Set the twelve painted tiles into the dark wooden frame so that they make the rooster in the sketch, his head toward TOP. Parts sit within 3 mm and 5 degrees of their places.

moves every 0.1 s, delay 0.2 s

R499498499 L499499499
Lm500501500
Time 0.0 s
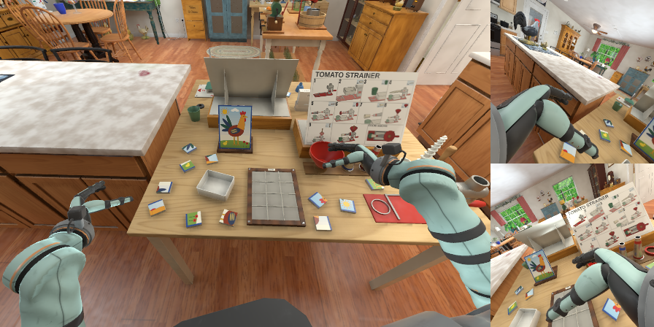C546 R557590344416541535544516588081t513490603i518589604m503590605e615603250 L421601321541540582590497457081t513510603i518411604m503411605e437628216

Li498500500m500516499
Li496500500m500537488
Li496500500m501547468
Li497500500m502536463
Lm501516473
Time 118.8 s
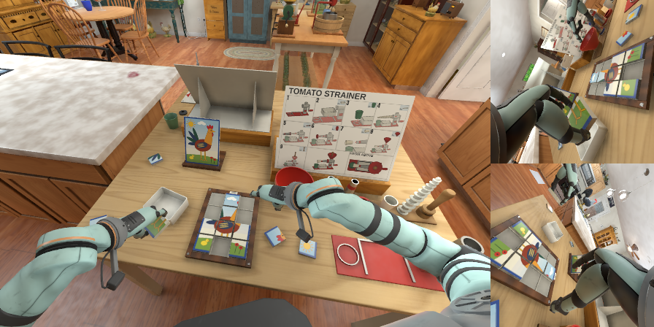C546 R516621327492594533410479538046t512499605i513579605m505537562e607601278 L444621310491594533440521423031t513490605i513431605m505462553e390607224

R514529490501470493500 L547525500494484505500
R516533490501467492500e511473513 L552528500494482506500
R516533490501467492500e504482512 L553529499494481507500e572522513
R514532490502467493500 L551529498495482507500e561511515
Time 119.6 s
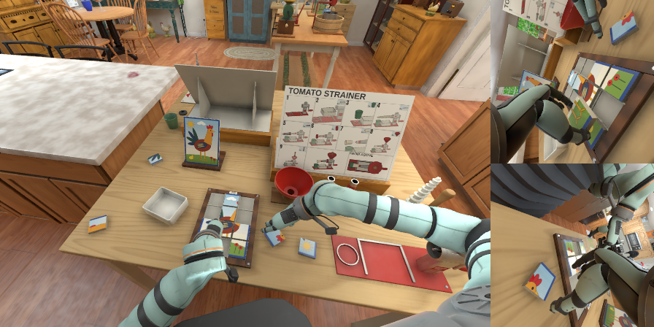C546 R526646320485595527408497461046t512499605i513579605m505537562e613587284 L478644309466594509479502402031t513490605i513431605m505462553e435626236

L502503498
L500500499
hold
hold
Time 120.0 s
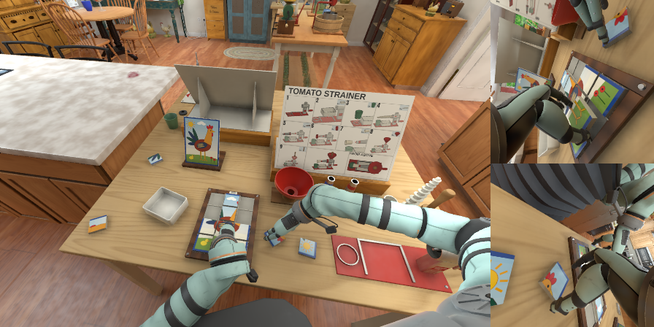C546 R527652319484595526413499450046t512499605i513579605m505537562e612588285 L484649309463593506486501401031t513490605i513431605m505462553e442626236

R499500498 L499500499502501499500
R499502498501500499500 L498502498504501499500
R498505498 L497504497505500499500
R498507498t500502500i500497500 L497506497506500499500
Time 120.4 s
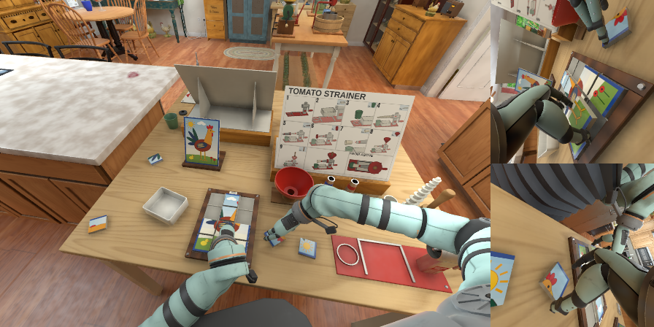C546 R527652319485595526413500450046t512499605i513579605m505537562e612588285 L484649309464593509485503401031t513490605i513431605m505462553e441626236

R499508499t500508500i500491500 L498507498505501499500
R499508499t500511500i500488500 L498506498503501499500
R499506499t500511500i500490500 L499503499
R499503499t500503500i500495500 L500501499
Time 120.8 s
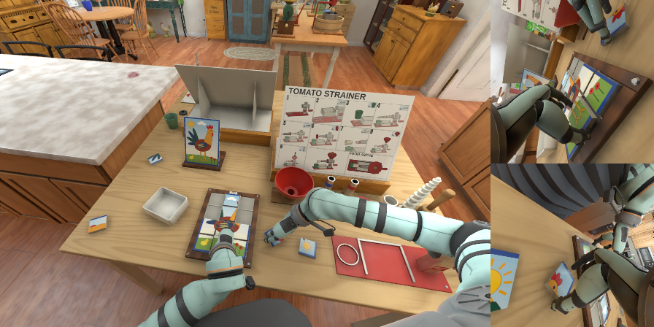C546 R527656319485595526413500450039t512503605i513573605m505537562e611591285 L483652309465592516484511402031t513490605i513431605m505462553e436626235

Rt500499500i500498500 L500500499
Rt501504500i501494500m500500499
Rt501509500i501490499m500500497
Rt501510500i501489499
Rt501511499i501488499m500500497 Lt500492499i500508499
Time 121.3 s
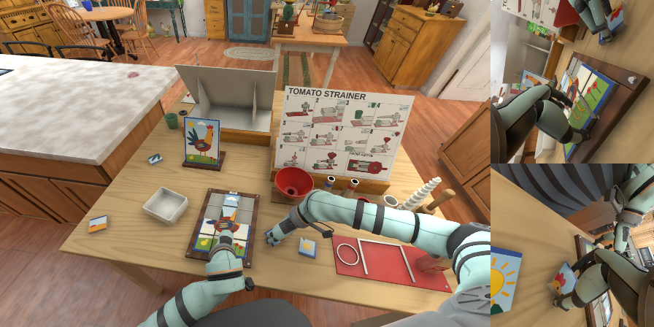C546 R527657319485595527413500450032t512507605i513568605m505537561e610592285 L483653309466592516484511402031t512490605i513431605m505462553e435626235

Rt501511499m500500497 Lt500497500i500503500
Lt500501500i500499500
Rm500500497 Lt500502500i500499500
Lt500502500i500499500
Lt500503500i500498500
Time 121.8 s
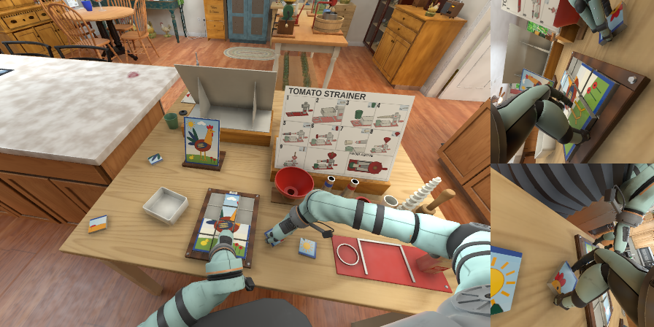C546 R527657319485595527413500450031t512508605i513568605m505537557e610592285 L483653309465592516484511402033t512491604i513429605m505462553e435626235

R500499499m500500498
Lt500503500i500499500
Lt501505500i500499500
Rm500501498 L499498499t501509500i500496500m500501504
L499497499t501509500m500500505
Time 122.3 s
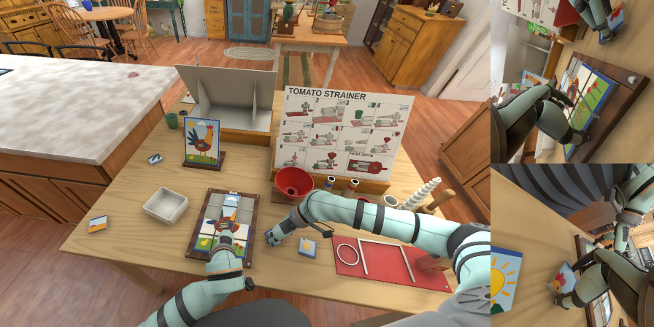C546 R527657319485595527413500450032t512508605i512568605m505537554e610592285 L483653309465592516484511402036t512492604i513427605m505462553e435626235

L499497499m500500505
Lt501500500m500500505
L500498499t500498500m500501504
Lt500497500
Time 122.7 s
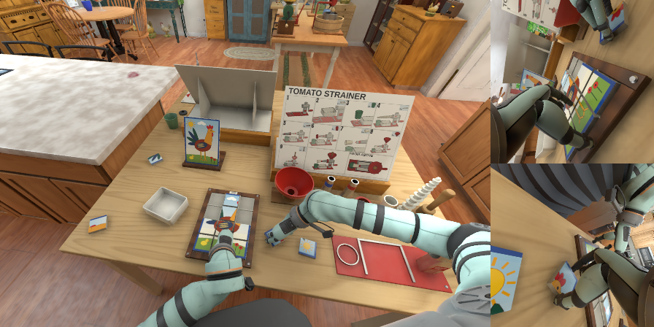C546 R527657319485595527413500450032t512508605i512568605m505538552e610592285 L483653309465592516484511402046t513501605i513423605m505463558e435626235

Lm500500502
hold
R499497499 L499497499
R499494499500501500500 L499494499
R498489501500504500500 L496490500500499500500t500502500i500497500
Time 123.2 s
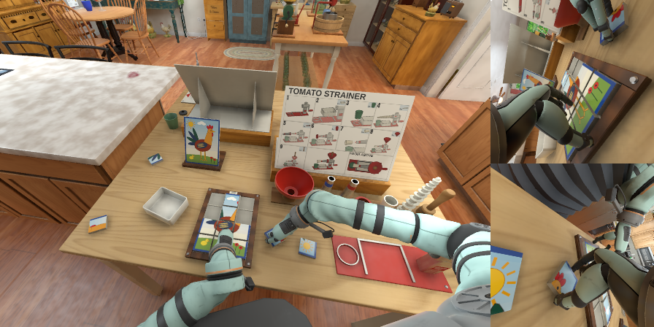C546 R527657319485595527413500450032t512508605i512568605m505538552e610592285 L483653309465592516484511402043t513499604i513423605m505463562e435626235

R496484503498508501500 L489487501500498500500
R493480507496515501500 L477485503500497500500i500498500e490499500
R490479511494524501500 L465485505499495499500e484499499
R487479515493530501500 L454486508499493499500e481498497
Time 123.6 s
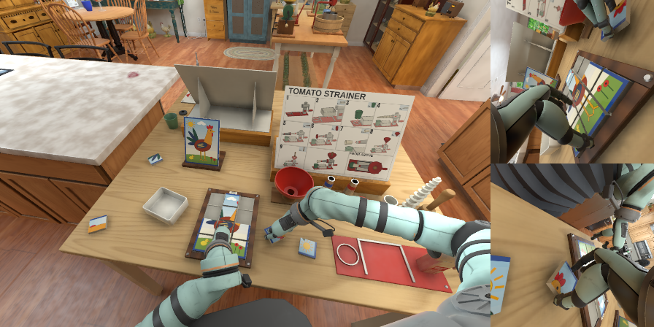C546 R526653320487596526409499459032t513508605i513568605m505538552e611590285 L480648309465593515486511402046t513500604i513421605m505463562e435626234

R485480517493534500500 L448489509499492499500e478497497
R484480517493537500500e487515501 L445491510498492499500e476495497
R484481517494539500500e482522501 L444494510498492500500e476494498
R485484517496539498500e475524504 L444496510499491500500e475493499
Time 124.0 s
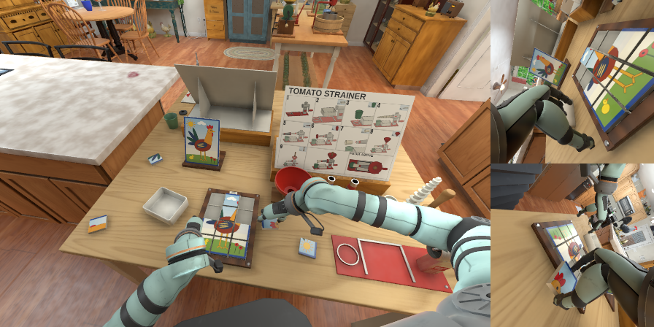C546 R521644327498598519400497505032t513508605i513567605m505538552e610590287 L459643313466594510497509400046t513501604i513420605m505463562e427625233

R485488518498539497500e468526506 L444498510499491500500e475492499
R484494519499539497500 L443498511498492500500e476490500
R484501518499539496500 L443498510498492500500e476489501
R484505517500538494500 L444499510499492500500e476489502
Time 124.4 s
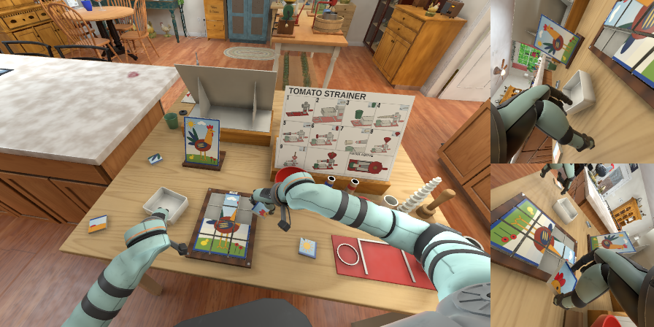C546 R515639335509599511420501559032t513508605i513567605m505538552e599600289 L435642318466594503509506401046t513501604i513420605m505463562e416622232

R485508517502538493500 L444500510499491500500e477488503
R485509518503538493500 L444501510499491501500
R485510517504536492500 L445503510498492501500
R487511513504531492500 L447507509498492501500
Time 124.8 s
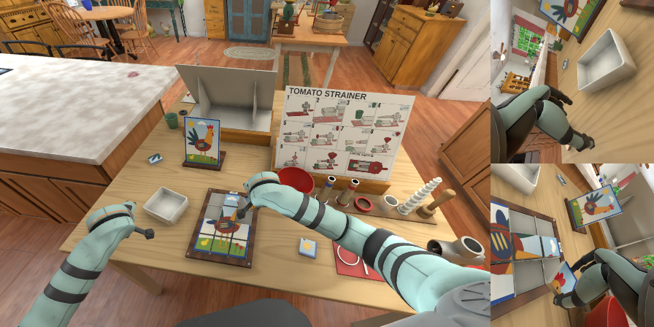C546 R509642343520598502466505594032t513508605i513567605m505538552e578611290 L410643322467594496522503403046t513501604i513420605m505463562e405617233

R490511510504525493500 L448509509499492501500
R494509506503517495500 L455511508499494501500
R497507502502509497500 L466511506499495501500
R500505501 L479509504500496501500
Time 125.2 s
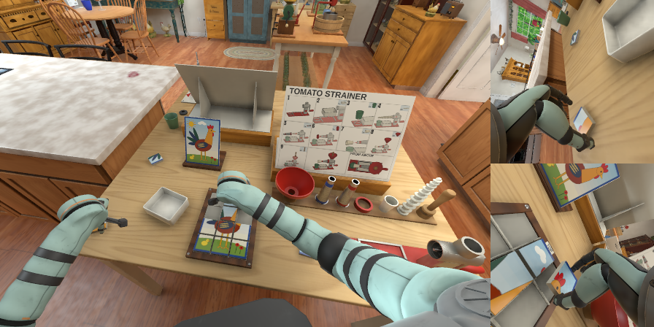C546 R504647349529595496509502600032t513508605i513567605m505538552e555615289 L387647326467594489534501406046t513501604i513420605m505463562e399611235

L490506502
L497504500
hold
hold
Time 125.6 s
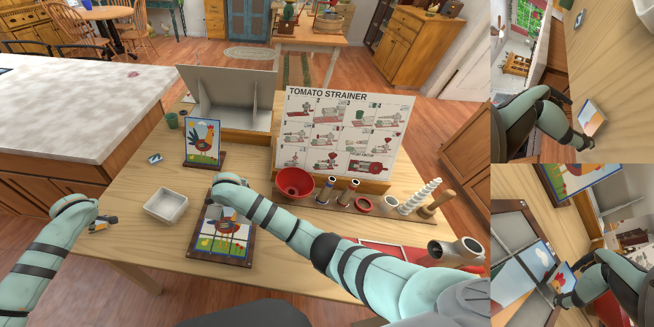C546 R504649350531595495515500599032t513508605i513567605m505538552e550614289 L378651328467594487538500407046t513501604i513420605m505463562e396609238

hold
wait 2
L503498499
hold
L502498499
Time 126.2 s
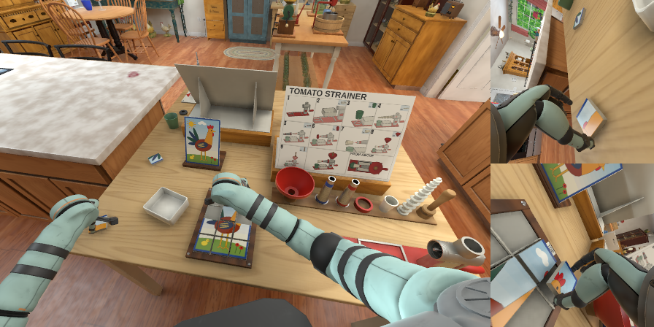C546 R504649350531595495514500599032t513508605i513567605m505538552e550614289 L378652328467594487538500407046t513501604i513420605m505463562e396609238

hold
hold
R502500499 L501499500
R502501499501500500500 L501501500
R502503499 L501504499
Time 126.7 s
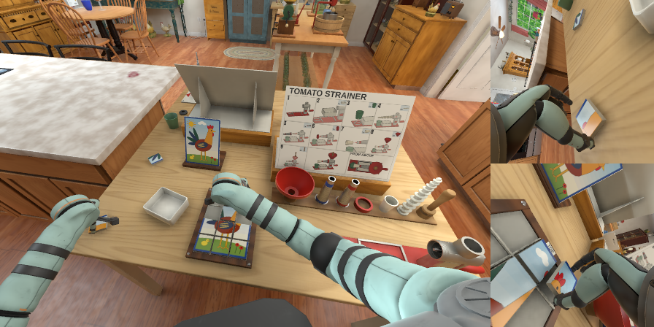C546 R504649350531595495514500599032t513508605i513567605m505538552e550614289 L378652328467594487538500407046t513501604i513420605m505463562e397609238

R503505499502500500500 L500507499t500497500i500502500
R503506499t499511499 L500508499499500500500t500492500i500508500e499498503
R502506499 L501507499t500488500i500511500
R501505499 L501505500t500489500i500511500
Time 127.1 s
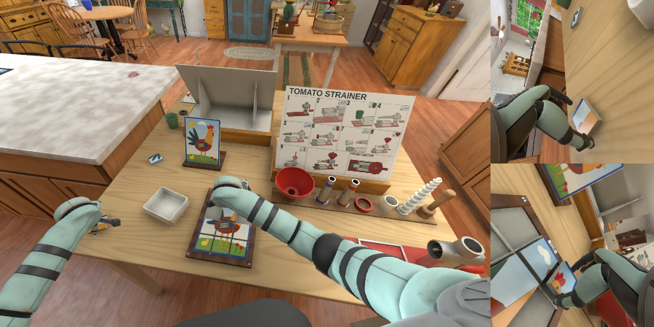C546 R504652350531595497514498599032t513508605i513567605m505538552e551615289 L378655328467593487538500407045t513499605i513422605m505463562e397610238

R501503499 L501502500t500497500i500502500
R501501499 L501500499t501495500i501505500m500500498
R501500500 Lt501490499i501509499m500500497
R501500500
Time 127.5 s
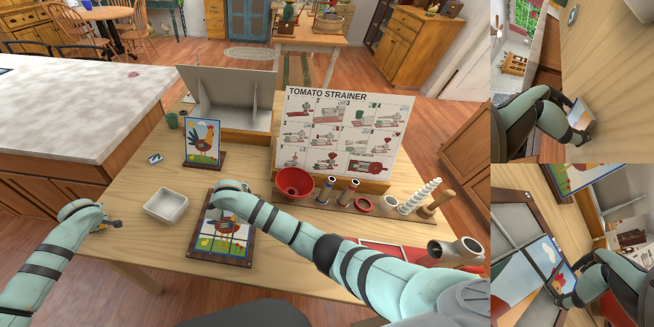C546 R504654350531595497514498599032t511508604i513567605m505538552e552615289 L378657328467593486538500407033t512492605i512430605m505463562e397609239

Lt501488499i501512499m500500497
hold
Rt502511499 L501498500m500500497
hold
R501499499501501502500
R501499499502502503500t501509500i501491499 Lm500500498
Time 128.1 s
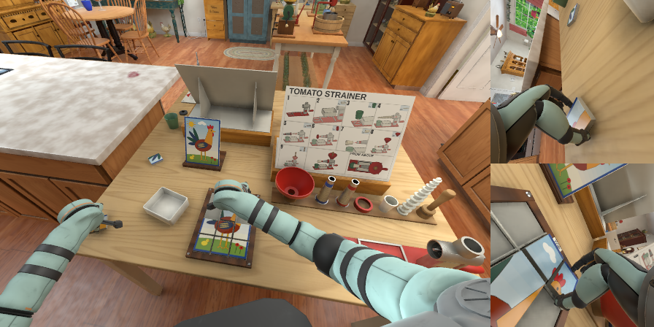C546 R504654350531595497514498599032t511508604i513567605m505538552e552615289 L378657328467593486538500407031t513491604i513431605m505463558e397609239

Rt500503500i500497500
Rt500499500i500501500
Rt501499500i500501500 Lm500500498
Rt501498500i500502500
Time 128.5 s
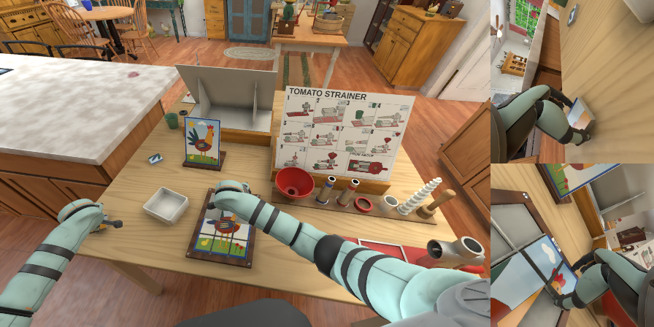C546 R504654350529596498516497599034t511507604i513568606m505538552e553615288 L378657328467593486538500407031t513491604i513431605m505463555e397609239

Rt501498500i500502500
Rt500497500i500503500
Rt500498500
R501498500i500504500m500500501
R501497500t501497500i500505500m500499505
R501496499t501498500m500498506e500498504
Rm500499506
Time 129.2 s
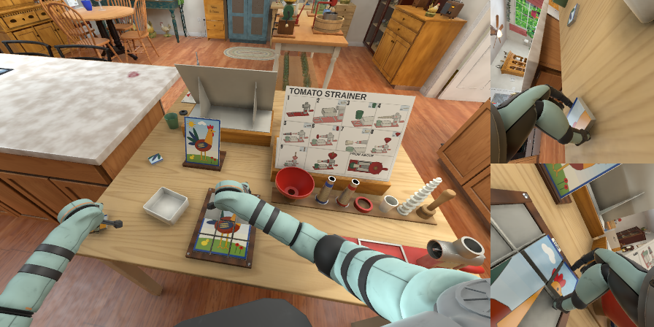C546 R504654350529596498516497599040t512503604i513573606m505538553e553615288 L378657328467593486538500407031t513491604i513431605m505463553e397609239

Ri500501500m500500505
Rm500500504
Rm500500503
R501498500
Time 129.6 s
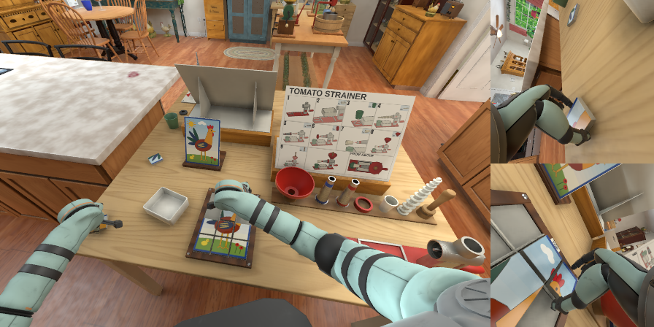C546 R504654350529596498516497599042t513501604i513577606m505536560e553615289 L378657328467593486538500407031t513491604i513431605m505463553e397609239

R501495500
R501491499
R501490499
R501491499
R501494499
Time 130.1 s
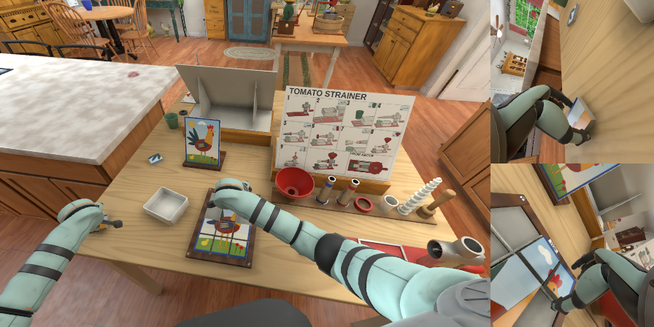C546 R504652350529596498516497599042t513501604i513577606m505536562e553615289 L378657328467593486538500407031t513491604i513431605m505463553e397609239

hold
hold
Rt500503500i500498500
Rt500509500i500493500
Rt500513500i500489500
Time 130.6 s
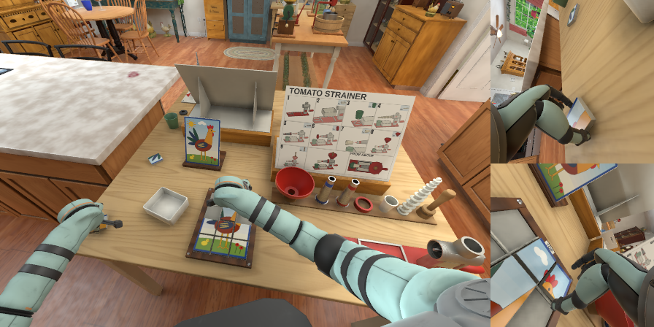C546 R505650350529596498516497599042t513501604i513577606m505536562e553615289 L378657328467593486538500407031t513491604i513431605m505463553e397609239

Rt500512500i500489500
Rt500510500i500489500
Rt500499500i500499500
Rt501503500i501494499m500500499
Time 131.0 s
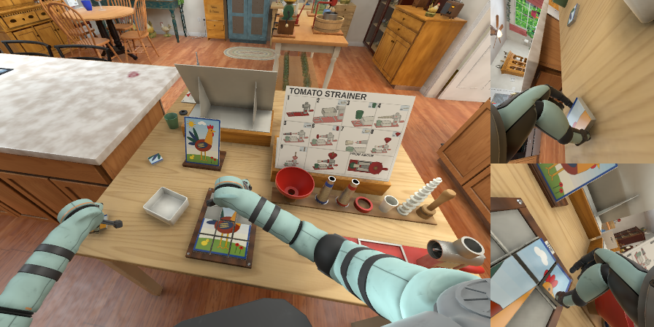C546 R505650350529596498516497599024t513514604i513565606m505536562e553615289 L378657328467593486538500407031t513491604i513431605m505463553e397609239

Rt500501500i500496500m500501500
Rt500504500
Rt499500500i499500500m500500501
Rt500505499i500495499m500500499
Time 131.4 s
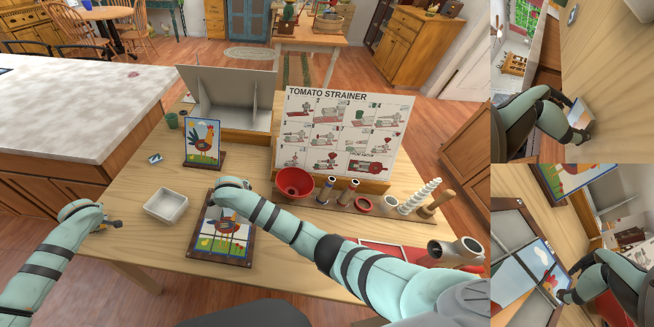C546 R505650350529596498516497599019t513517604i513560605m505537562e553615289 L378657328467593486538500407031t513491604i513431605m505463553e397609239

Rt500502500i500499500m500499500
Ri500497500 Lt502488499m500499499
R504498499i500502500m500500501
R508498498
R513499497t500501500
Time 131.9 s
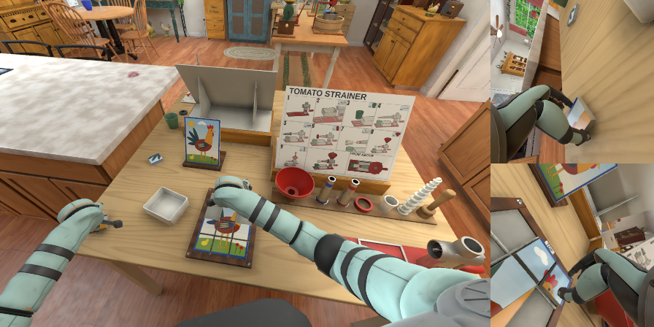C546 R505650350529596498516497599014t513520604i513557605m505536562e553615289 L378657328467593486538500407031t513491604i513431605m505463553e397609239

R516499496
R516499497
R514500497
R509502498
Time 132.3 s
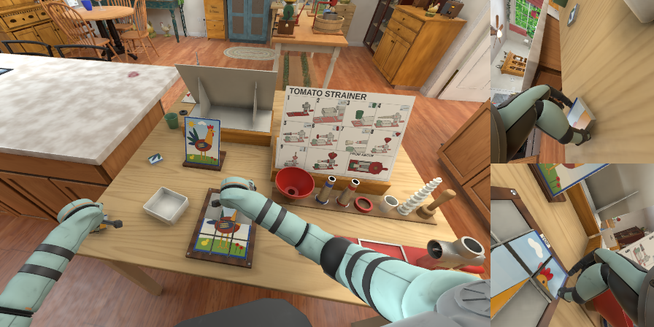C546 R509650349529596499516497599015t513520604i513559605m505536563e557616287 L378657328467593486537500407032t513491604i513431605m505462552e397609239

R505504499
R502505499
R500503499
R498501499
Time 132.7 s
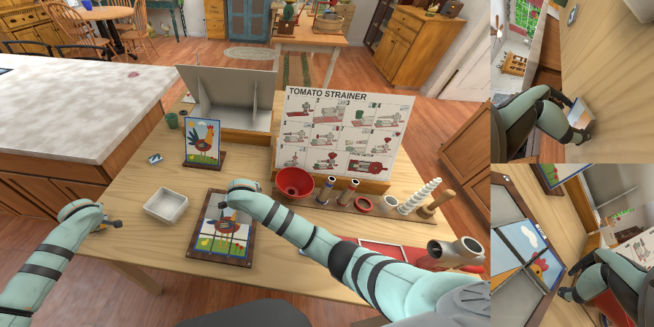C546 R513651348529596499516497599015t513520604i513559605m505536563e560617286 L378657328467593486538500407032t513491604i513431605m505462552e397609239

R497499500e498498504
R497499500e498497505
R498499500
R498498500
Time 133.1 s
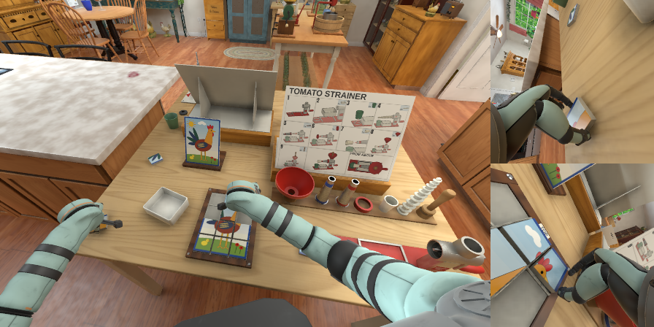C546 R512652348529596499516497599015t513520604i513559605m505536563e560617286 L378657328467593486538500407032t513491604i513431605m505462552e397609239

R498497500
R499493499
R501490499
R502489499
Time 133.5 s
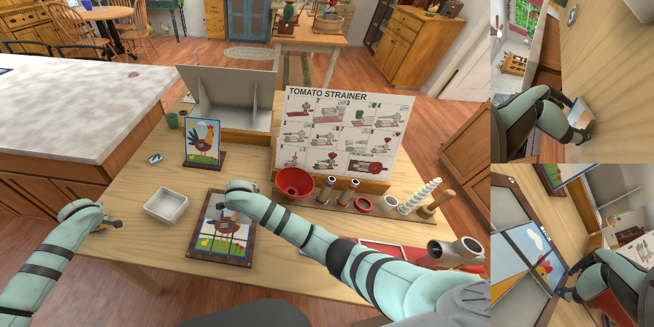C546 R511652349529596498516497599015t513520604i513559605m505536563e559616287 L378657328467593486538500407032t513491604i513431605m505462552e397609239

R503490499t500496500i500503500
Rt500491500i500509500
Rt500486500i500514500
Rt500483500i500517500
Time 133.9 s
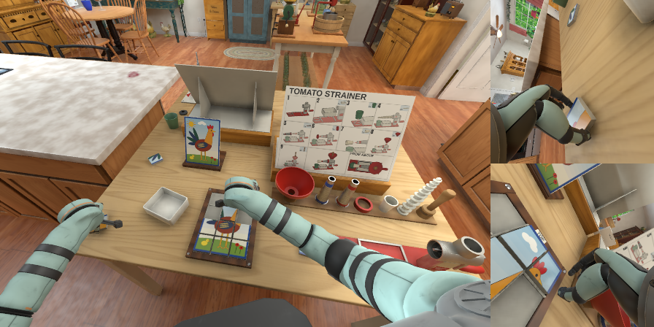C546 R511648348528596498516497599016t513520604i513559605m505536563e558616287 L378657328467593486538500407032t513491604i513431605m505462552e397609239

Rt500486500i500513500
hold
hold
hold
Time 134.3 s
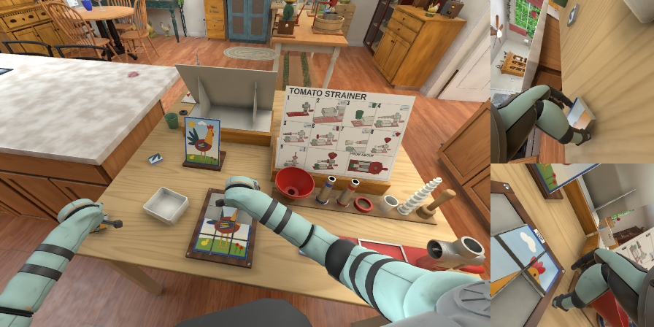C546 R512648348529596498516497599041t512503605i513577605m505536563e558616286 L378657328467593486538500407032t513491604i513431605m505462552e397609239

hold
hold
R501495499 L501495499
R501492499 L502491499500501500500
R503490497499495501500 L505482499500502500500
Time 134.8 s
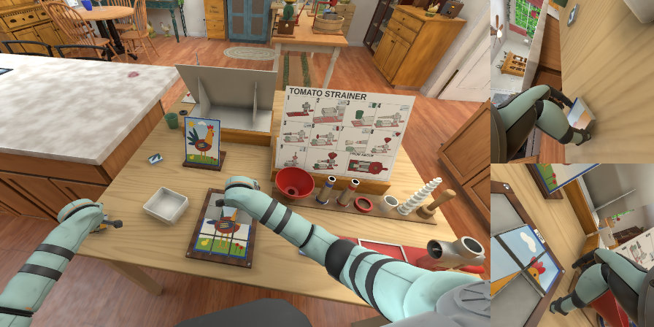C546 R512648348529596498516497599047t513499604i513579605m505536563e558616286 L378657328467593486538500407032t513491604i513431605m505462552e397609239

R506488494497489502500 L510474499500504499500
R511490490495482504500e533496503 L519467500500509497500
R515494487494475506500 L527464500499513496500
R518498485494469507500 L537468501498517495500
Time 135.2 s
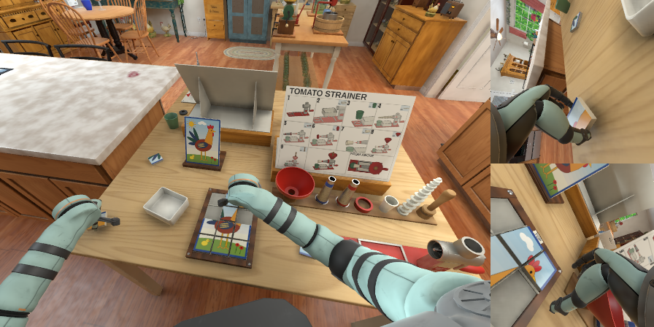C546 R513644347527596499508499600047t513499604i513580605m505536563e562617286 L380651328467594487534499406032t514491605i513431605m505462552e396609238

R519500483494465507500 L545476501498521494500
R519501483494464507500 L551486501499524494500
R519502483494463507500 L556493502499527494500
R520501482496463507500 L558497502500528494500
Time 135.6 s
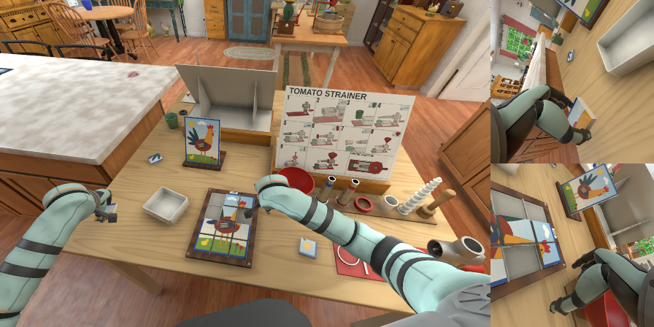C546 R519643341519598501464506593047t513499604i513580605m505536563e585611286 L395638329472596494510496401032t514491605i513431605m505462552e394607238

R520501483497463507500 L558499501500529494500
R519501483497463507500 L558499501501529494500
R519501483498463507500 L558498502501529495500
R519501483500463506500e519476497 L558499501502529497500
